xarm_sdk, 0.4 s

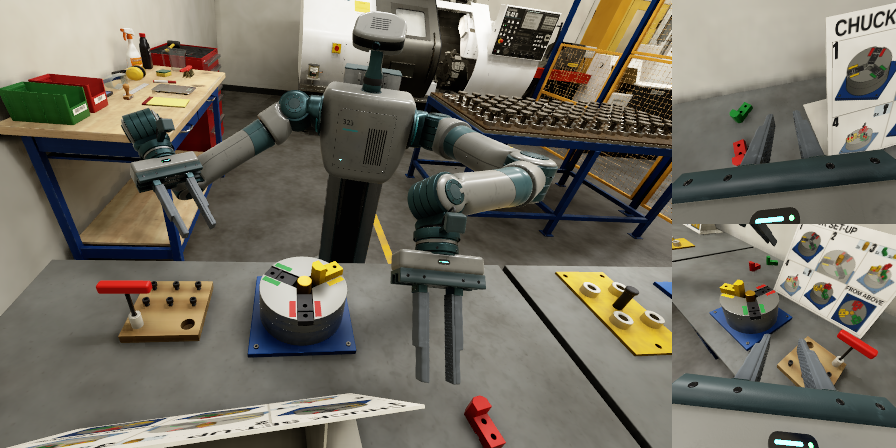R 658 -326 157, 54 65 -54, 77 -64 0, 46. L 912 132 166, 76 8 -65, 13 -99 4, 32. Base. Camera 1183 -32 567, -83 -2 -56, -10 99 12
right.set_servo_cartesian([658.1, -326.2, 156.5, -179.7, -57.2, 49.8])
right.set_gripper_position(308)
left.set_servo_cartesian([911.9, 132.3, 165.6, 176.6, -49.7, 10.1])
left.set_gripper_position(216)
base.move(0.0, 0.0, 0.0)

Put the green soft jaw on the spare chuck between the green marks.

right.set_servo_cartesian([657.2, -325.8, 157.1, -179.8, -57.2, 49.9])
left.set_servo_cartesian([911.2, 132.8, 166.7, 176.6, -49.8, 10.2])
base.move(37.5, 18.7, 0.0)
